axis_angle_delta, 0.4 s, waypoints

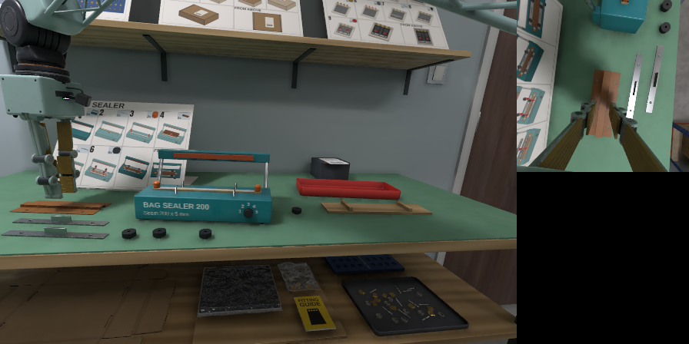R 929 -509 56, 0 0 -100, 13 99 0, 34. Base. Camera 540 101 237, -14 -96 -23, -99 13 4

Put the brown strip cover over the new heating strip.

position: 0.1 0.0 -2.9; rotation: 0.12 0.25 -0.96 0.4; gripper: 3.0
base: 0.0 0.0 0.0
